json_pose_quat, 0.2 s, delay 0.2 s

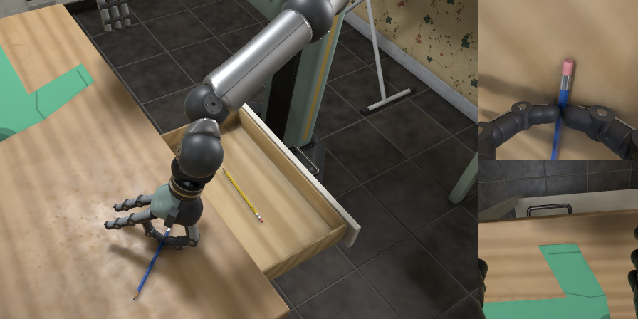R 577 35 1033, 0 0 -100, 0 100 0, 126, tips 0 -75 145, 23 74 147, 0 74 147, -23 74 147. L 711 560 864, 31 -5 -95, -62 75 -24, 1, tips 0 12 129, 23 -102 129, 0 -6 131, -23 -100 132. Camera 936 1043 1709, -42 -52 -75, -83 55 8
{"right": {"position": [0.577, 0.035, 1.033], "rotation": [0.001, 0.000, -1.000, 0.001], "gripper": 0.126, "thumb": [0.000, -0.075, 0.145], "index": [0.023, 0.074, 0.147], "middle": [0.000, 0.074, 0.147], "ring": [-0.023, 0.074, 0.147]}, "left": {"position": [0.711, 0.560, 0.864], "rotation": [0.136, -0.348, 0.924, -0.078], "gripper": 0.001, "thumb": [0.000, 0.012, 0.129], "index": [0.023, -0.102, 0.129], "middle": [0.000, -0.006, 0.131], "ring": [-0.023, -0.100, 0.132]}}

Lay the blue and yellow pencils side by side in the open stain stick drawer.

{"right": {"position": [0.578, 0.036, 1.032]}, "left": {"position": [0.711, 0.560, 0.869], "rotation": [0.135, -0.348, 0.924, -0.080], "gripper": 0.000, "thumb": [0.000, 0.010, 0.127], "index": [0.023, -0.094, 0.136], "middle": [0.000, 0.000, 0.127], "ring": [-0.023, -0.093, 0.137]}}
